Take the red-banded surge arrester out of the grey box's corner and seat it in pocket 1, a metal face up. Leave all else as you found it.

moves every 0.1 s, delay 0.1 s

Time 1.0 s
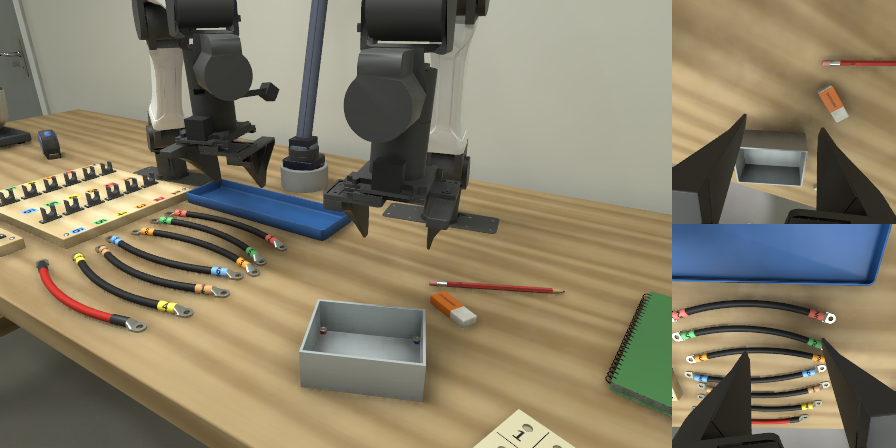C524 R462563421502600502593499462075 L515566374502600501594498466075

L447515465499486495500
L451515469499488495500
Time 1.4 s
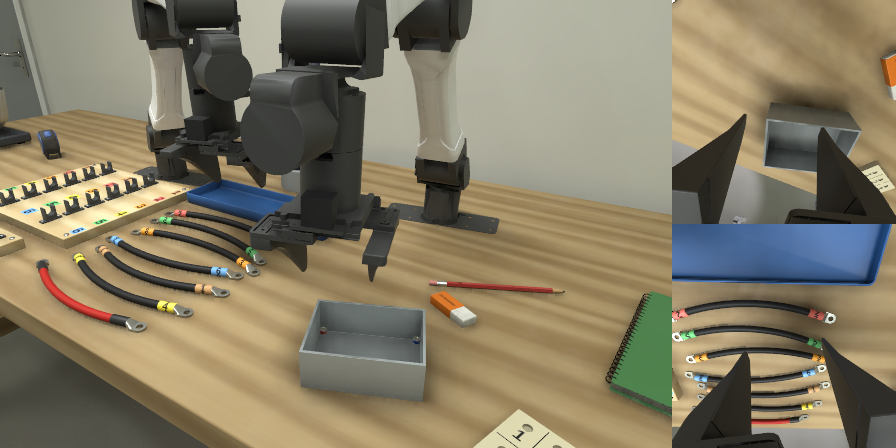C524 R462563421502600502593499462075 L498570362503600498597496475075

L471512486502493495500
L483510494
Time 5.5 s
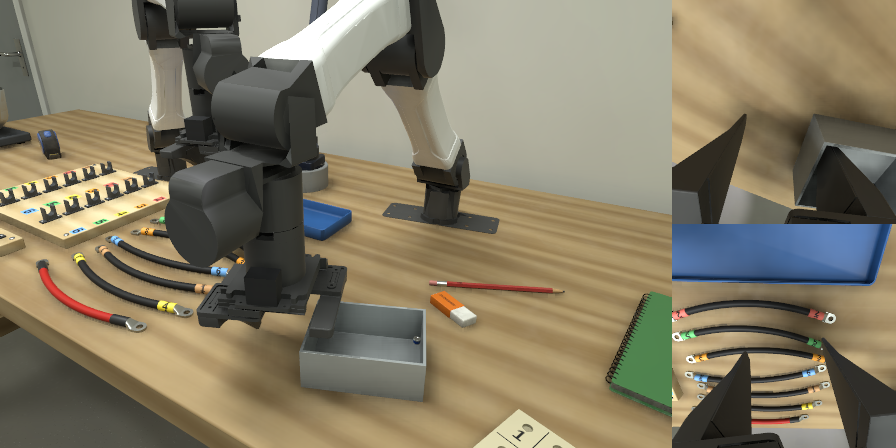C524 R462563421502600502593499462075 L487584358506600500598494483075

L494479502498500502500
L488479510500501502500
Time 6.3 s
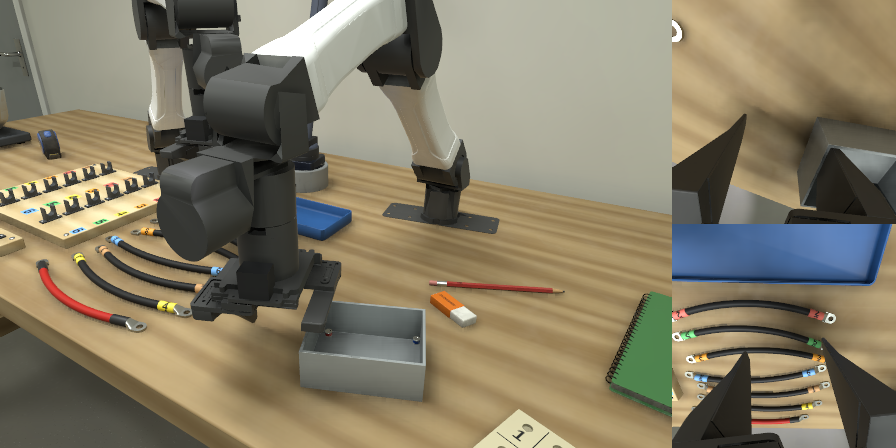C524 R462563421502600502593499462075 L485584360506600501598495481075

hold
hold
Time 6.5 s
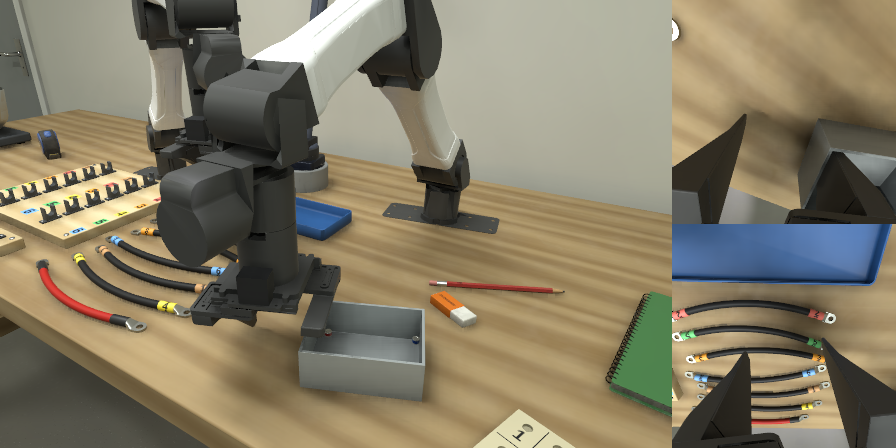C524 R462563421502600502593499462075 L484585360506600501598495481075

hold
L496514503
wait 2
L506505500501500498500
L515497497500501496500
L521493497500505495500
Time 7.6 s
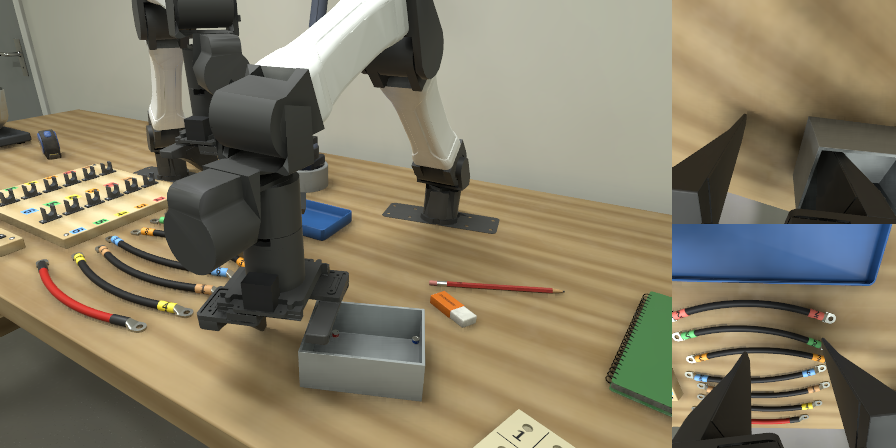C524 R462563421502600502593499462075 L489586359509600501596492474075

L520492499497550500500
L521492495498554503500
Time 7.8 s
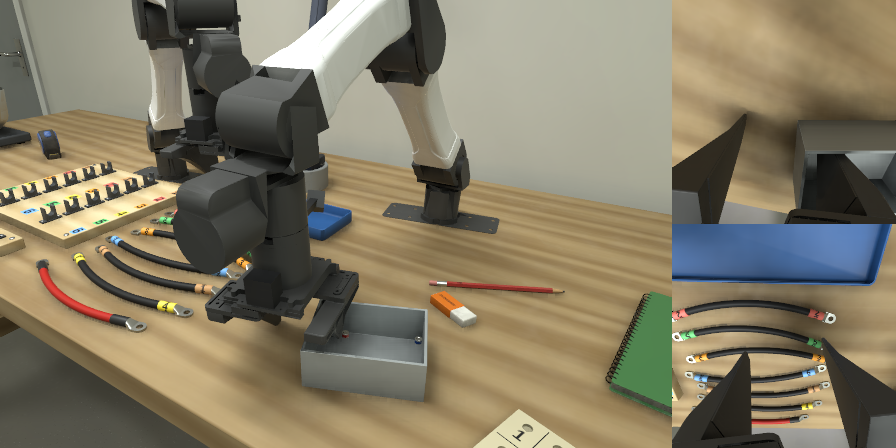C524 R462563421502600502593499462075 L492586361510600501590492458075

L521493491499554505500
L517498483499546505500
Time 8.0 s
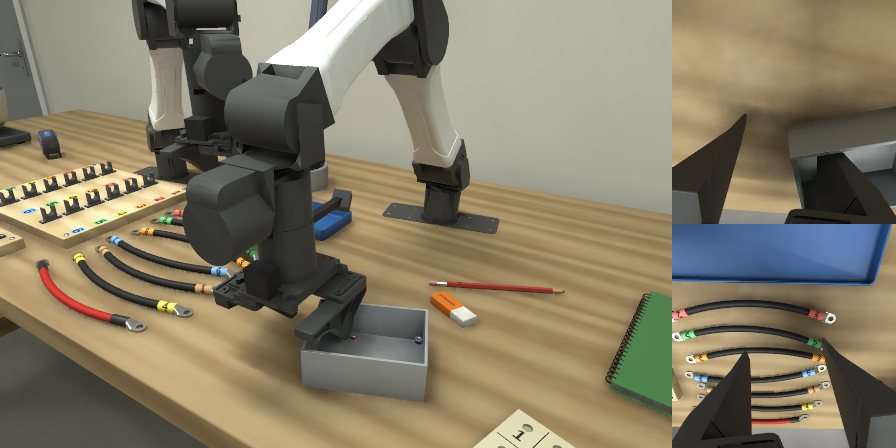C524 R462563421502600502593499462075 L495586362510600501579493439075

L512501479499536505500
L509498481500524504500
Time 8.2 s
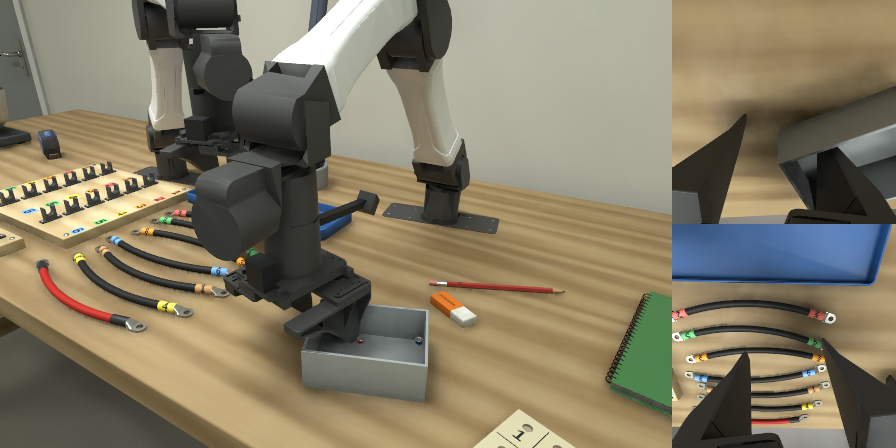C524 R462563421502600502593499462075 L498586361509600500564495424075

L507491487501515503500
L499472493499508504500
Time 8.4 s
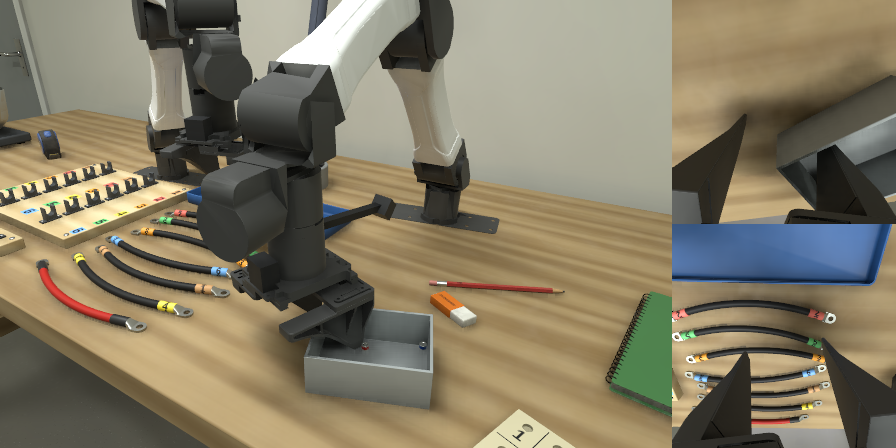C524 R462563421502600502593499462075 L500586359509600501556495417075

L492453496496504505493
L494443495495502506500
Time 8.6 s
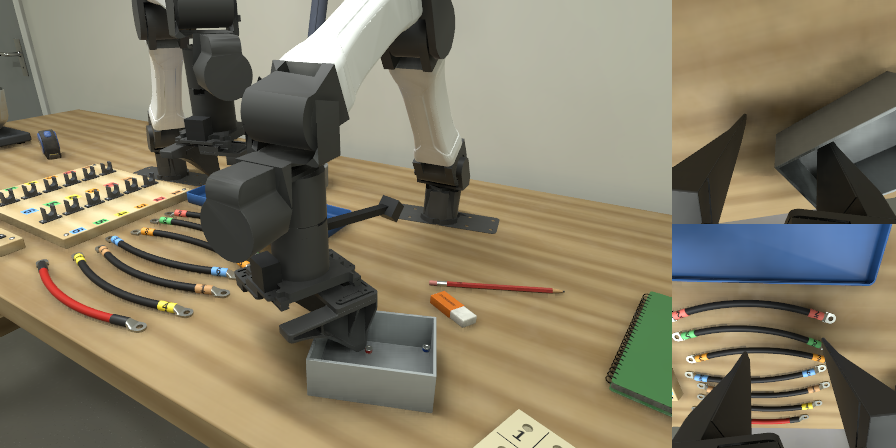C524 R462563421502600502593499462075 L500584358509600501553496415075

L501441493495503508473
L509454490495503510500
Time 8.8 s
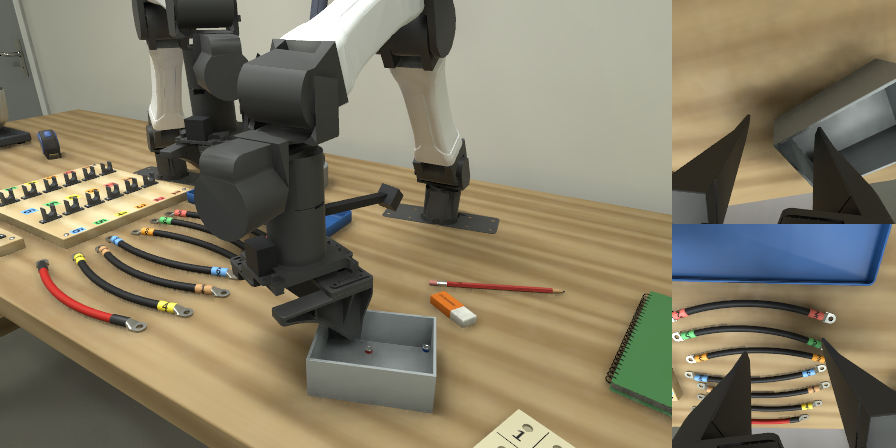C524 R462563421502600502593499462075 L499579357507600498553495415057

L514471487496503512480
L518484484496502513500
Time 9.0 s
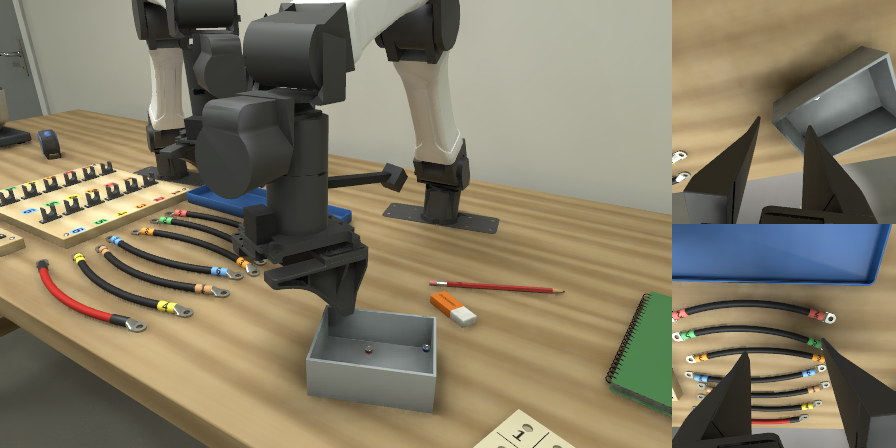C524 R462563421502600502593499462075 L500572355503600495552494415037

L517491482496502513490
L511493484495503513500
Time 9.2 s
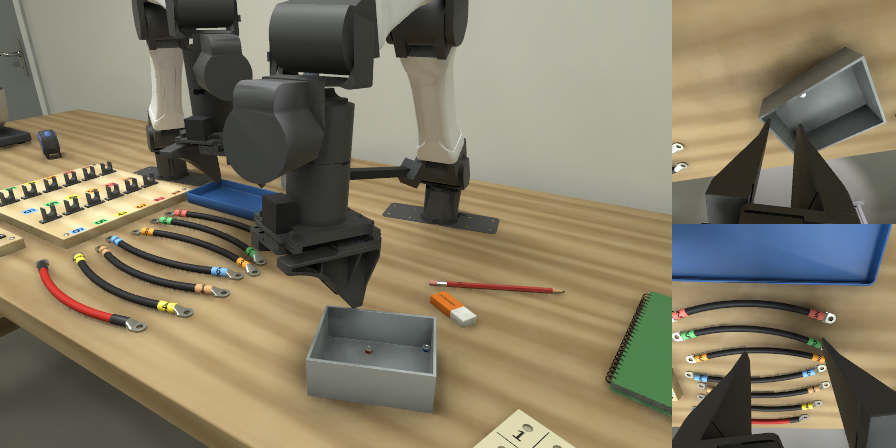C524 R462563421502600502593499462075 L504571353499600494554496416019

L504492484495504513500
hold
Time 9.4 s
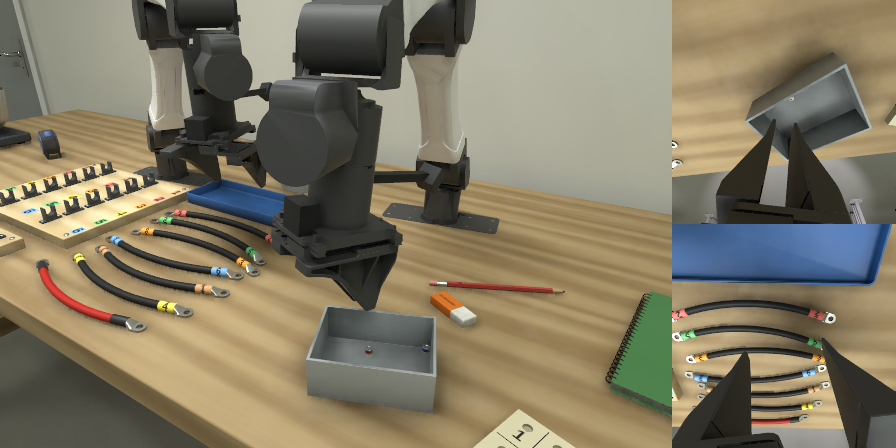C524 R462563421502600502593499462075 L507571351495600494554498416018

L495491491495504509500
hold
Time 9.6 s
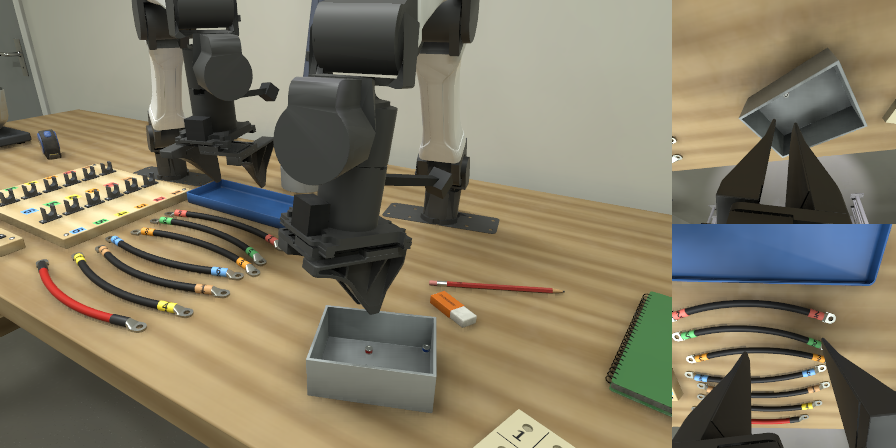C524 R462563421502600502593499462075 L507571350491599493554499416018

hold
hold
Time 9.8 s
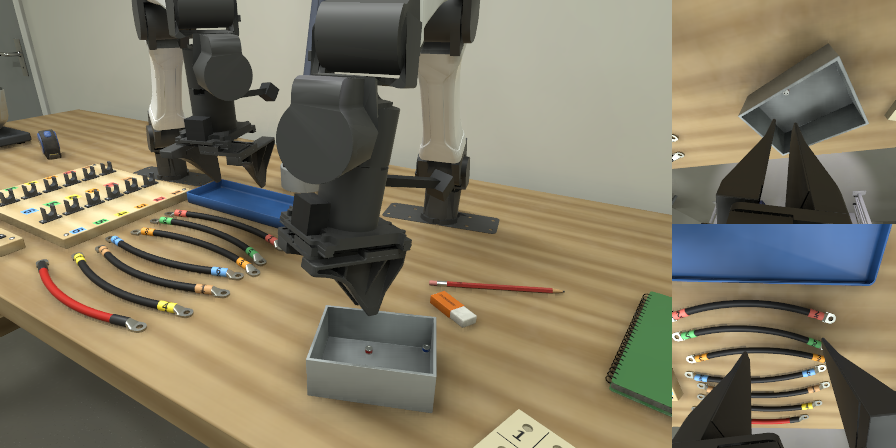C524 R462563421502600502593499462075 L506571349490599493553499415018

hold
hold
L502493498496492501500
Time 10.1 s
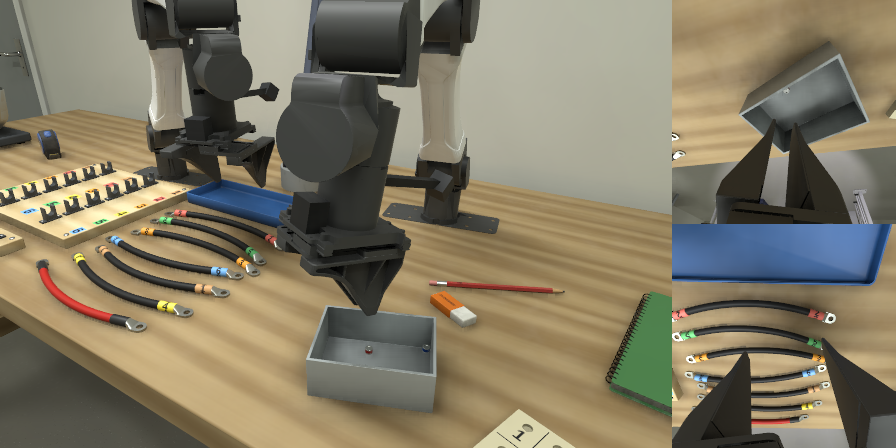C524 R462563421502600502593499462075 L506571349489599493553499415018

L505494499495480500500
L507495499494463499500
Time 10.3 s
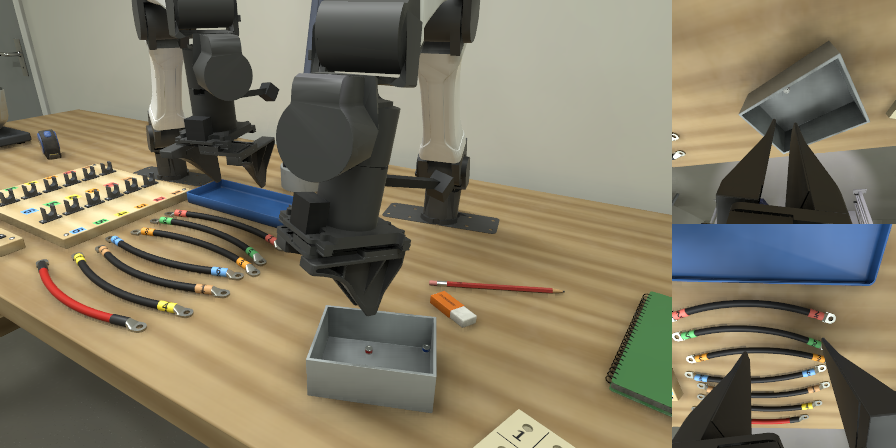C524 R462563421502600502593499462075 L506571349489599492554499416018

L508497498492448499500
L507499496491438499500
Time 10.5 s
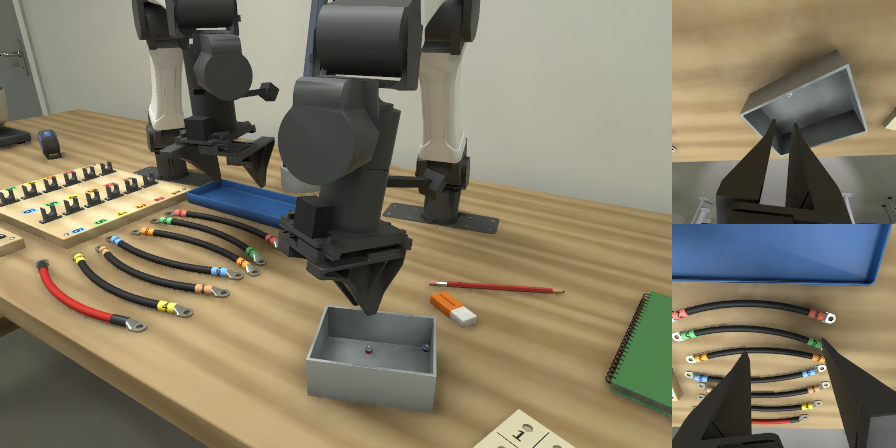C524 R462563421502600502593499462075 L507572350491599491564499423018

L506503496491436499500
L505516496493444497500
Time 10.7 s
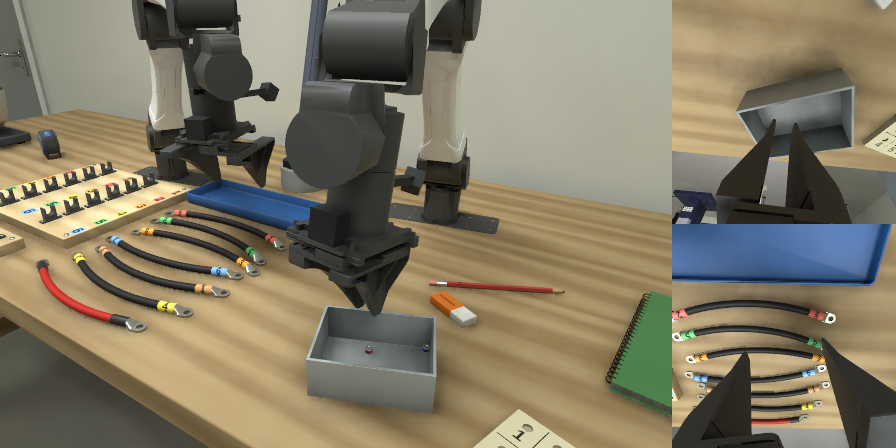C524 R462563421502600502593499462075 L508573351495599488582497442018

L504528497496456496500
L504533496498469497500
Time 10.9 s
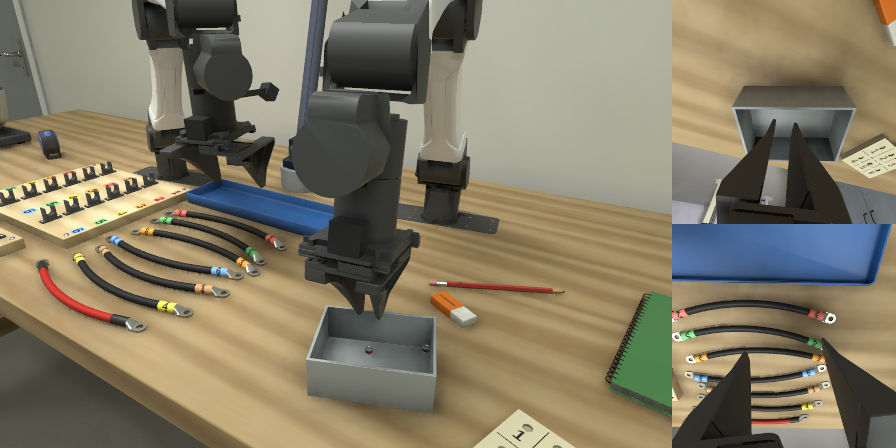C524 R462563421502600502593499462075 L508575351500599486593495464018

L504534495
L504532494499488498500
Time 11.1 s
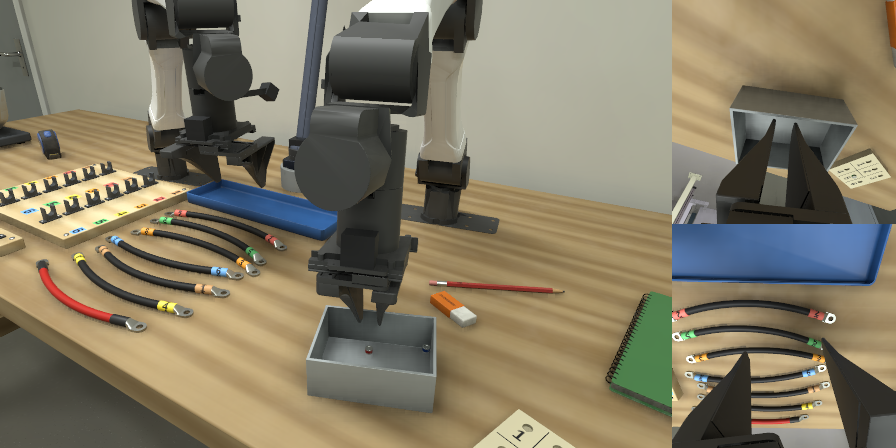C524 R462563421502600502593499462075 L508578351503599486597494477018

L505529495
hold
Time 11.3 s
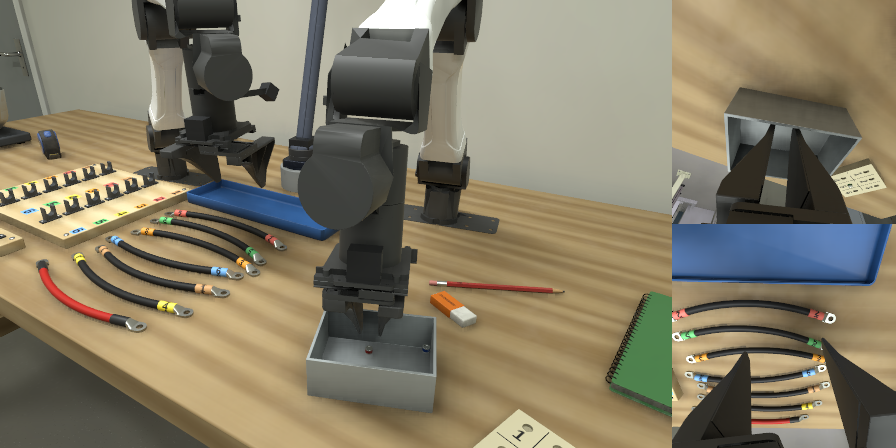C524 R462563421502600502593499462075 L508581351503599486598494482018

L504516495
hold
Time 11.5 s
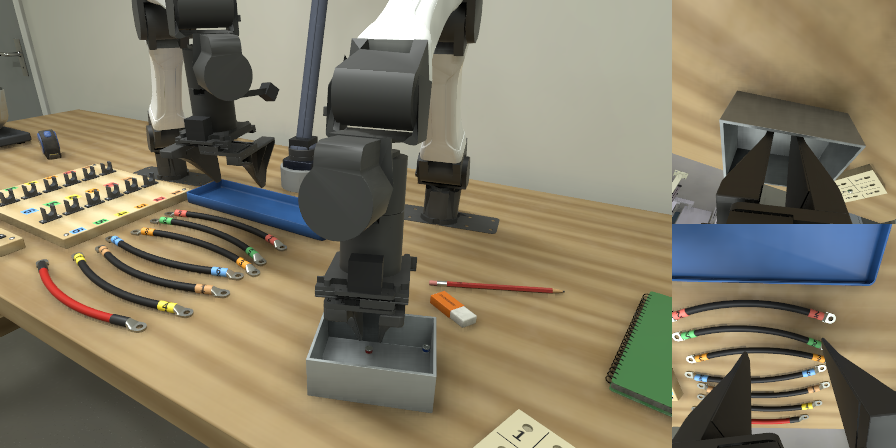C524 R462563421502600502593499462075 L508583351504599486598494483018

hold
hold
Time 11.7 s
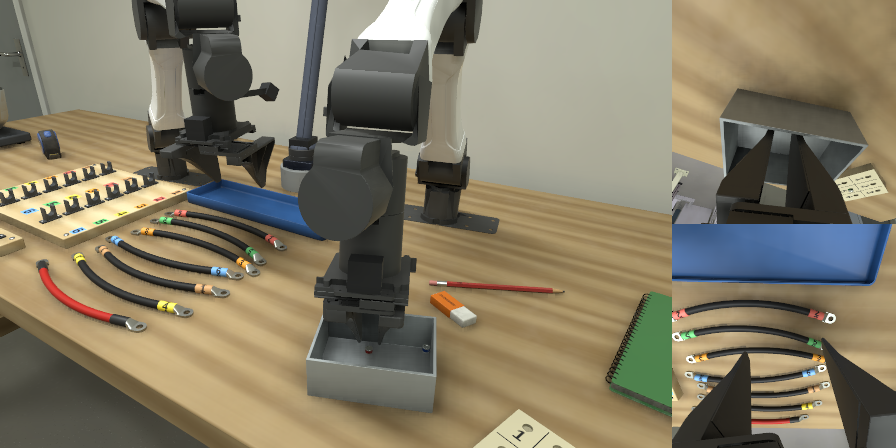C524 R462563421502600502593499462075 L508583350503599485598494483018

hold
L501507497499501499500
L498504496498503500500
L498511497499504500500
L498519498501504499500
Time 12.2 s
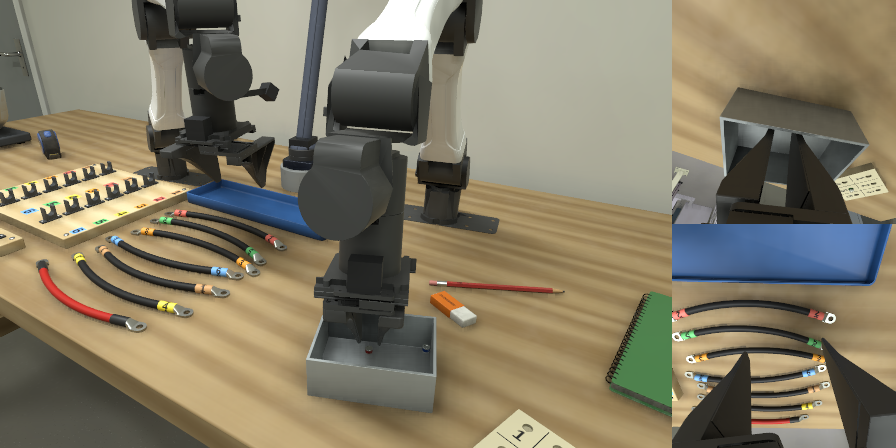C524 R462563421502600502593499462075 L508583350503599484598494483018

L499521499
hold
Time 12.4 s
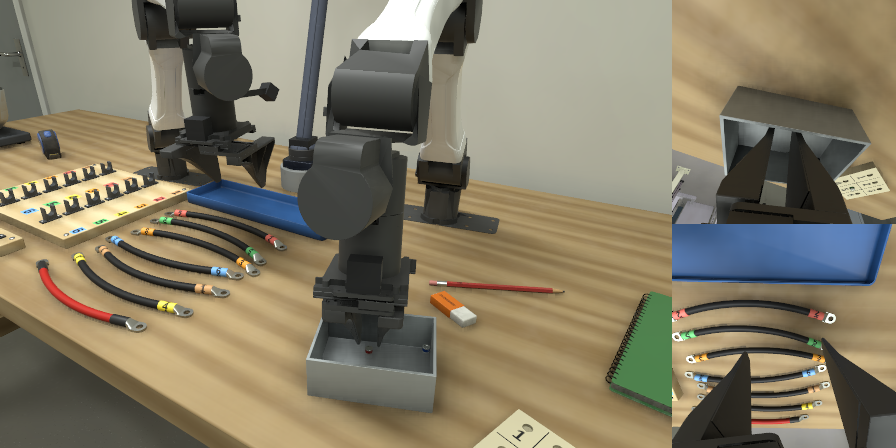C524 R462563421502600502593499462075 L507583350502599484598495482018

hold
hold
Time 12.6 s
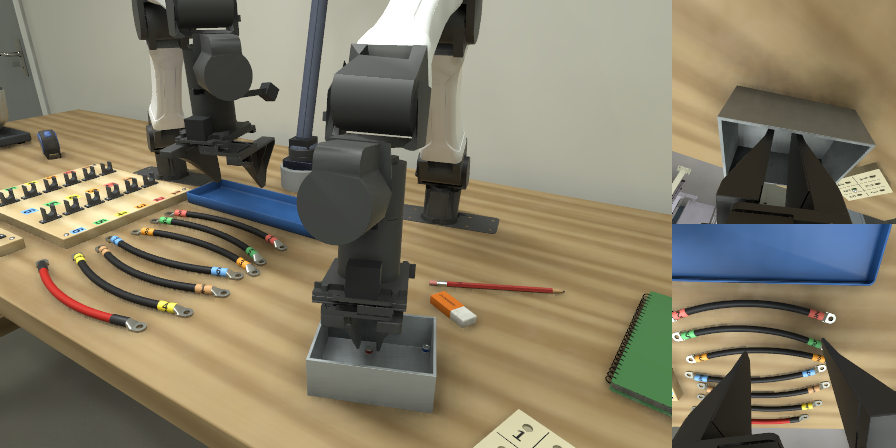C524 R462563421502600502593499462075 L507584349502599484598494481018

L501513501502502499500
hold
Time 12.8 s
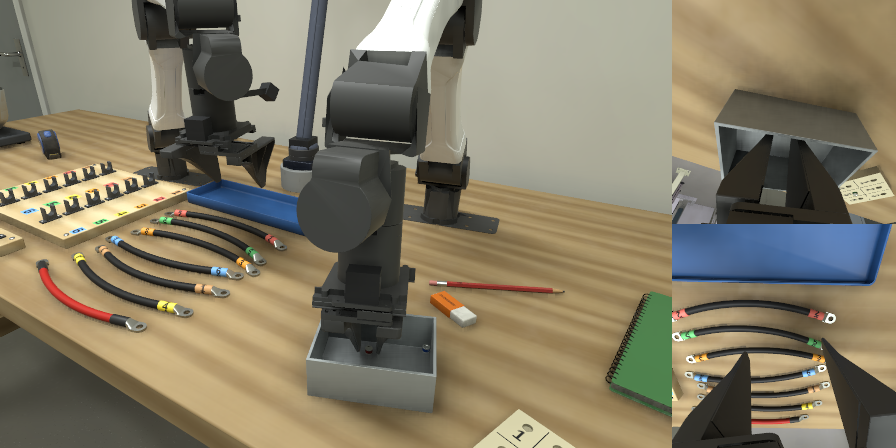C524 R462563421502600502593499462075 L507585349503599484598494481018

hold
L501506501501501500500
L500500501500500500497
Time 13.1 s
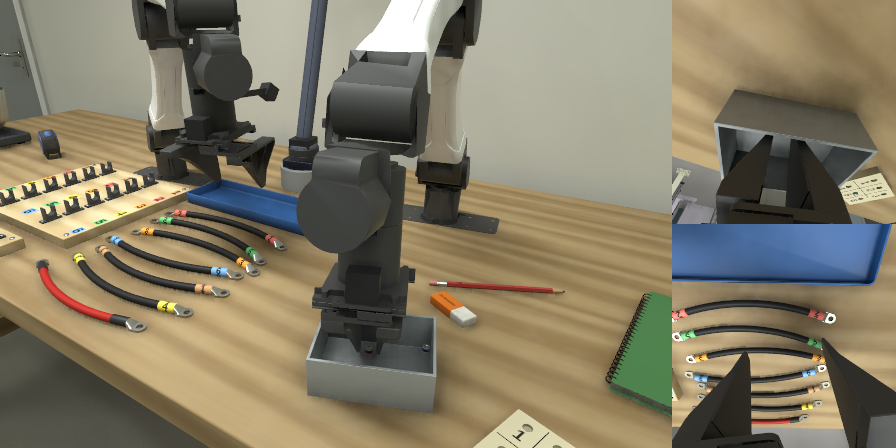C524 R462563421502600502593499462075 L507585349503599484598494481018

L500499501
L500499501500500500497
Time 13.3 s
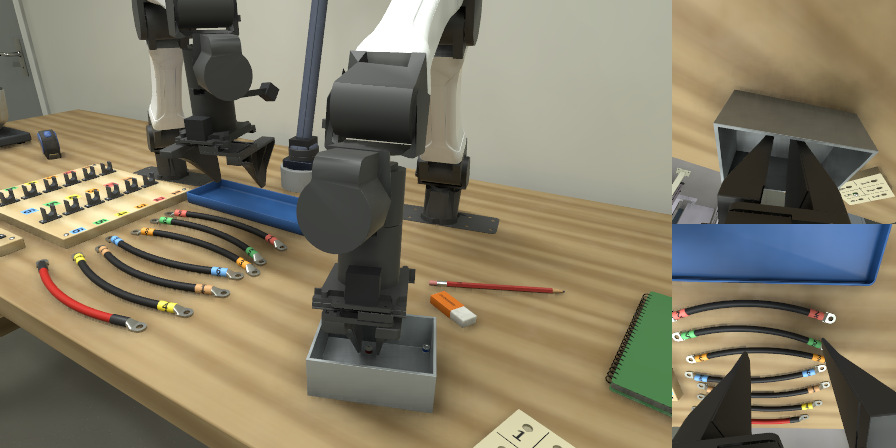C524 R462563421502600502593499462075 L507585349503599484598494481015

hold
L500499501500500500497
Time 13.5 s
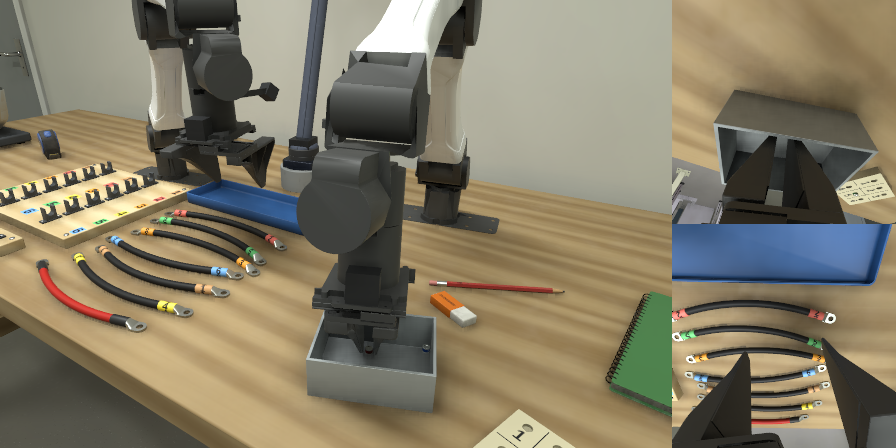C524 R462563421502600502593499462075 L507585349503599484598494481012

hold
L500499501500500500497
